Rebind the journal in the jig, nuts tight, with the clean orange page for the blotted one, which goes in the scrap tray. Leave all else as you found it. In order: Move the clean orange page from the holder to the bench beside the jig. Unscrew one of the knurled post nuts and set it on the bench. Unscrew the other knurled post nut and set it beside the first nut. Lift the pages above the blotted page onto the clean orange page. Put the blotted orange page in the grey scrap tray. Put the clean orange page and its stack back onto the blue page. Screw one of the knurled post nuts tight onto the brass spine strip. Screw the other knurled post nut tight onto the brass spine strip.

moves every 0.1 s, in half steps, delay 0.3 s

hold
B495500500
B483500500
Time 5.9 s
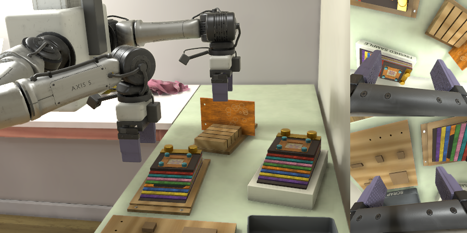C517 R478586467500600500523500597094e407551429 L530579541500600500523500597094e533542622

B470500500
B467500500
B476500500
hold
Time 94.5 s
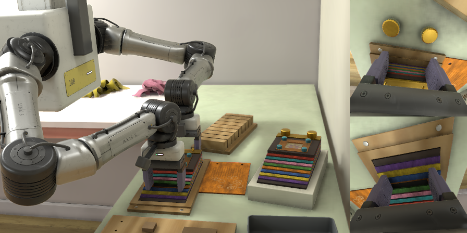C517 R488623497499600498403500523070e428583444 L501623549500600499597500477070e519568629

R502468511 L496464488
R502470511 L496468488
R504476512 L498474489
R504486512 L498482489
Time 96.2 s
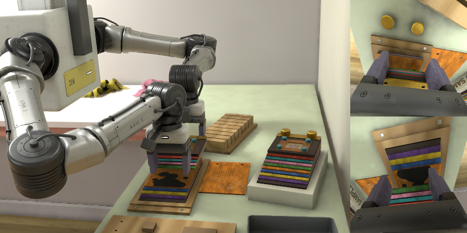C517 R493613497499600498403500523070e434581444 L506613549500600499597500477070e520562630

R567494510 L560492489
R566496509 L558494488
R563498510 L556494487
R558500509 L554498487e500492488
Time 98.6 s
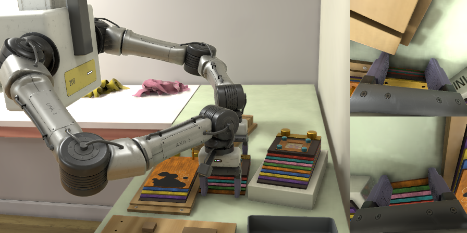C517 R522629496500600499403500523070e451588457 L534629548500600498597500477070e518569629

R501498498
L499500502
hold
hold
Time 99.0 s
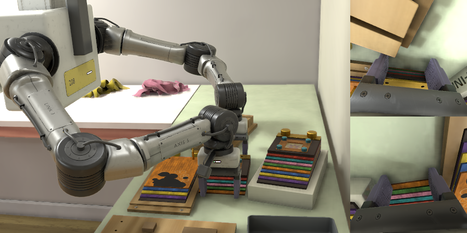C517 R522629495500600500403500523070e450587457 L535628549500600497597500477070e519569630

R499490497 L500488500
R498476492 L500472500500500500523
R496454483 L502446501e509464504
R494442480 L501432503
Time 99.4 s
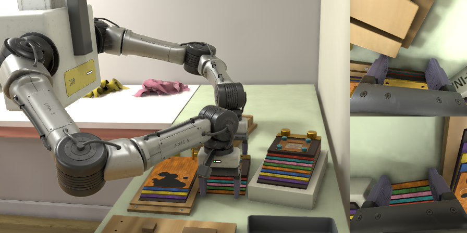C517 R522629495500600500403500523070e450587456 L534628550499600497597500477070e519569630

R497456486e497492493 L501448503
R499482494e497518508
Re499538521
Re498542525
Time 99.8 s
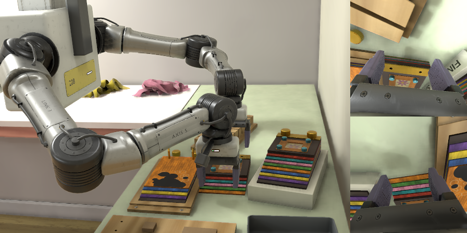C517 R521619492500600500403500523070e449584454 L535617550500600497597500477089e520563631

R499496497501498498460e496536521 L498494496500504500500
R494476487499496494460e487514501 L492478487502514501500
R485462479499494487460 L478464476502526501500
R477470473502488475500 L459468457503544499500
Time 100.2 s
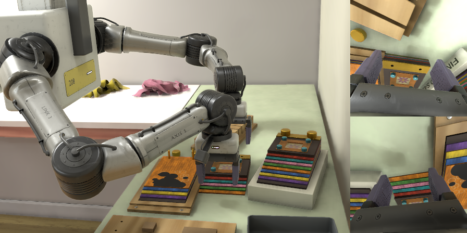C517 R521618492500600500403500523070e449589457 L534616550499600497597500477093e520562632

R469490475504480464460 L444484442503560499500
R459504478502474453465 L430496431504572501500
R453506481502470446500 L428498427506578502500
R447504482504468443500 L428498424506580502500
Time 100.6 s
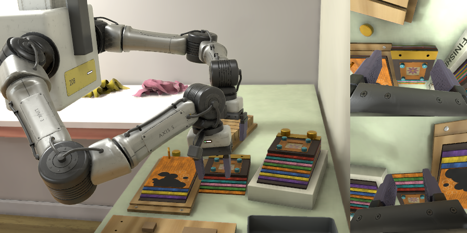C517 R518613487513599501402512517047e443590454 L529611544499600499589500455093e520559627

R444498483505466441500 L430498424504580501500e474486412
R440494485503466440500 L429498423504580501500
R441490488504468443500 L433496428504576501500
R448488492503474452500 L444498442503560502500
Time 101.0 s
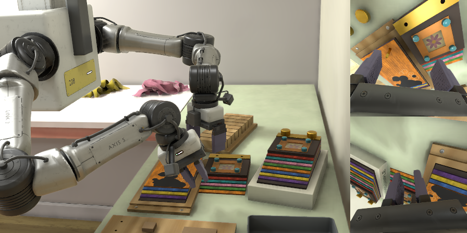C517 R508613483548587509412548497018e418589444 L514610529498600503552504415093e517558611

R458488494503480462500 L461498458502544501500
R463488498503484466500 L470500469503536499500
R467490495502486471500 L475500472503532499500
R473494497503488481500 L481502478500520500500
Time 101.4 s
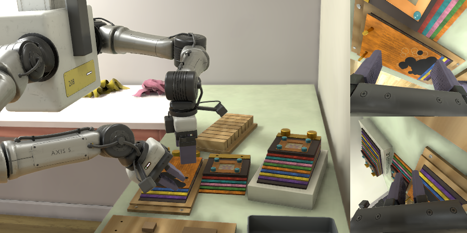C517 R496612481573565523438576482016e391573436 L501610515500600506507506400093e510556595

R482496498502492489500 L490504489499510502500
R488498504501494491500 L498506499500504500500
R488498507501494491500 L498504499500504500500
R486500503501494491500e486502503 L493504496500504500500
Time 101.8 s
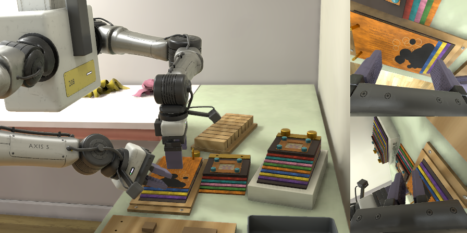C517 R490610480580551531453586478016e385557433 L497610510501600507488508401093e506556588

R485498497501494491500e482500502 L494504494500504500500
R486498496500496493500 L496506495500504500500
R485498497500496493500 L496506495500506500500
R487496498501496491500 L495504497500506500500
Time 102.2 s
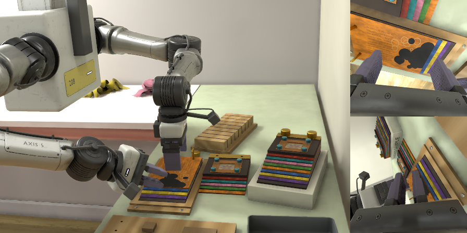C517 R488609481582545535461589477016e383554434 L496611510501600507485507401093e506557587

R487498498501494491500 L496504495500504500500
R487496498501494491500 L496504495500504500500
R487496498501496491500 L496504495500504500500
R479494499502494487500 L498510496500504500500
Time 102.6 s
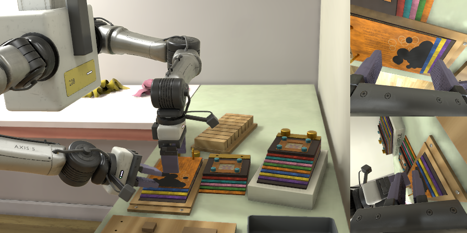C517 R485609481583540538467591476016e378556435 L495612509502600507481507402093e505557586

R459490497502486475500 L497528498500504500500
R446490496502482468500 L498538499
R452492497500486474500 L496532499
R472494499499492483500 L498518499
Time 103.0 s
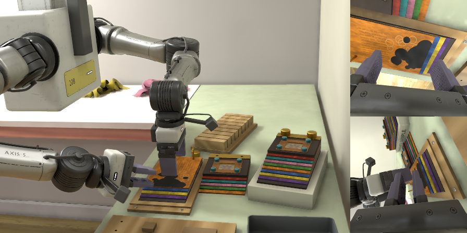C517 R481607480584533542476594475016e372559437 L494614508502600507478507403093e504558585

R491496499500496493500 L503506499
hold
hold
hold
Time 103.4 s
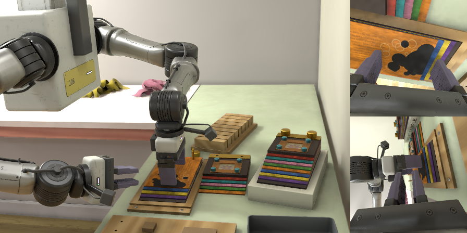C517 R473606480585519550494596474016e360566443 L494619508502600507478507403093e503562585

R502500501 L502508501
R502500504 L502514501
R502502508 L501518503
R502502511 L499516504500502500500
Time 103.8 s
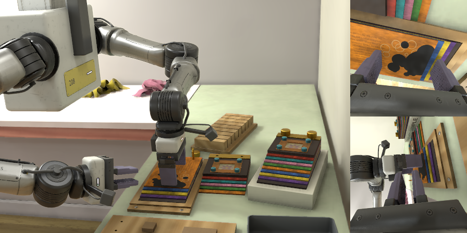C517 R473606480585519550494596475016e359566444 L494619508502600507477507403093e503562585

R506504513 L501512506
R506504516 L503504507
R505504518 L503500509
R504504517 L504498512
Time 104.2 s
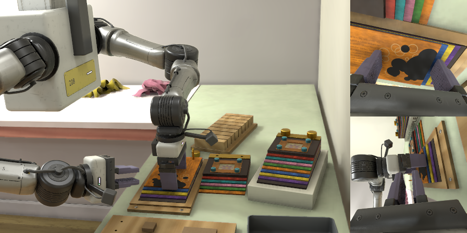C517 R473606481585519550494597475016e360567444 L494623508502600507477508403093e503564585

R504506517
R504506519 L502500508
R506506520 L502496508497500501500
R506504520 L502490508493500503500e513488516
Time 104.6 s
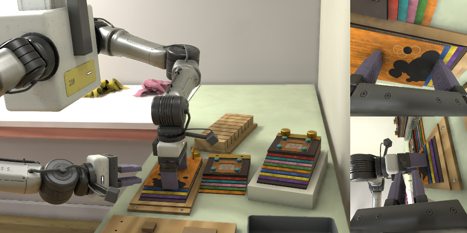C517 R474607484585519550494596474016e361569443 L495623509502600507477507403094e504564587

R506506520 L502482511488500504500e520488528
R506506520 L502476511483500504500
R504506519 L504476512481500504500
R504506519 L504478512481500504500
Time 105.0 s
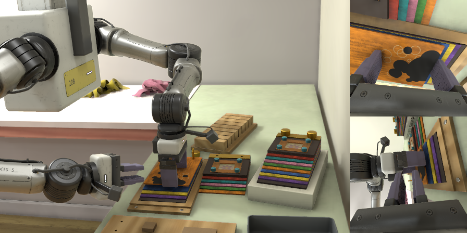C517 R475608488585519550494596474016e362571443 L494621509501600502477502403094e505563588

R506506520 L503480514485500505500
R506504520 L503484514488500504500
R505506522 L502490511493500503500
R505506525 L502496511497500501500
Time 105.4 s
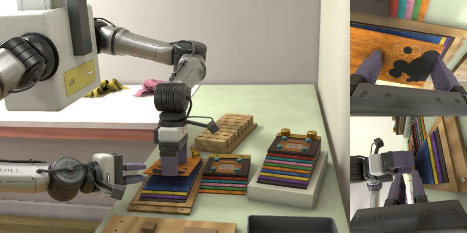C517 R476609491585519550494596474016e364573444 L495616510498599487477487404094e510562595

R510508533
R512512541
R512514548 L502504508
R510512547
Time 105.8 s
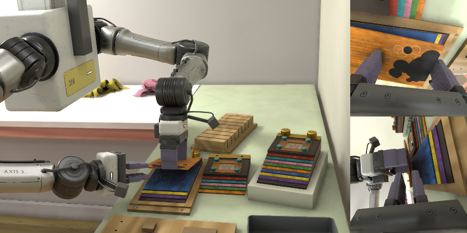C517 R477610496585519550494596474016e366577444 L495614510496598481477481404094e512563600

R509508537
R506506523
R504504512
hold
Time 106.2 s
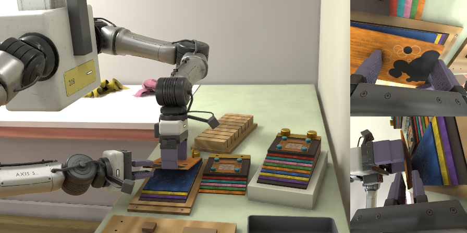C517 R479612503585519550494596474016e370583445 L495614510496598481477481404094e512563600

hold
R499502502501500498484
hold
hold
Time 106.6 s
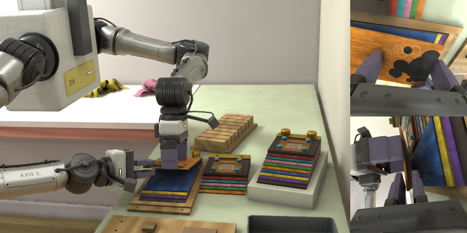C517 R480613506585519550494596474016e371586446 L495614510496598481477481404094e512563600

R502500504
hold
hold
hold
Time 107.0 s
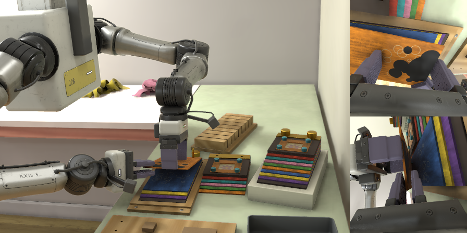C517 R480613506585518550494597475009e371586446 L495614510496598481477481404094e512563600

hold
L501500503
L500498500
L499488497
R502502504502500501500 L500474500500500500476
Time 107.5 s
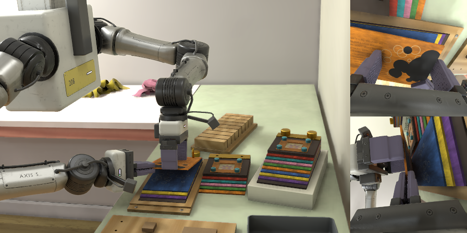C517 R480613506585518550494597475003e371586446 L495614510496598482478481404094e512563600

R502500501506498499500 L502452501
R500500500508498498500 L504436505502498501500
R500496500512500496500 L507438512502488501500
R498494499515500495500 L509454523501478503500
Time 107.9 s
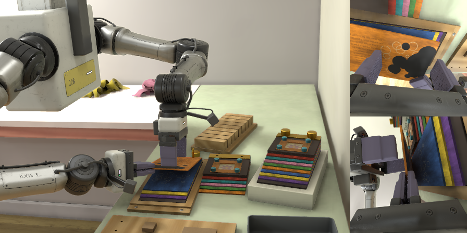C517 R480613506585518550494597476003e371586446 L495610510496598482477482404092e511561599

R498494499514500497500 L517478537502464504500
R500490500514500497500 L522494547504454505500
R501488498514498497500 L526502552507446504500e518492545
R501488498514500497500 L527502558508442505500
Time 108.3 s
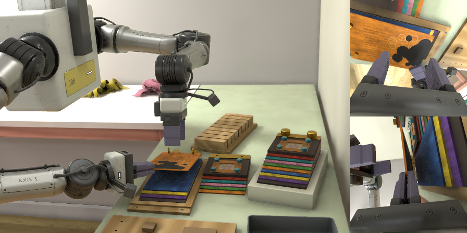C517 R480613505585512551496599484003e369589448 L496599513497598482488482402069e513555601

R507484493507500500500 L528500559507440504500
R514478485501500506500 L527502561506440506500
R526468471494500513500 L528502559506440506500
R535460461491502518500 L528502556506440506500
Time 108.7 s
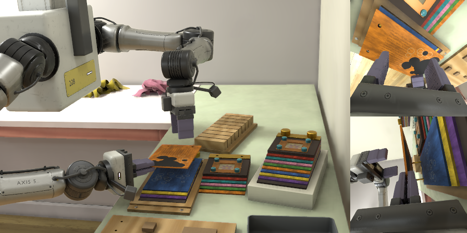C517 R480610505585506552498600492003e367590450 L501599524500599486527487405069e517554610

R544452455488502523500 L528502556507440504500
R544452455485500523500 L526502555507444504500
R532464466489500517500 L518500538505460503500
R518480480495500508500 L509500520502480504500
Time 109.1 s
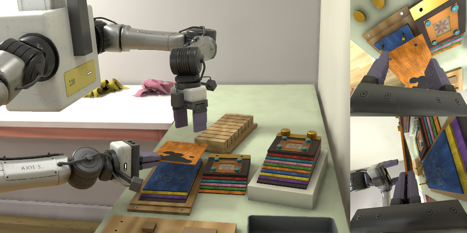C517 R486604499584517551488599488003e374580442 L507599537501599490565492424069e520555621

R505494492498502503500 L502502511501490503500
R506494494498500503500 L502502508502492501500
R508492495498500503500 L505500508502492501500
R510490492498500503500 L505498508500492500500
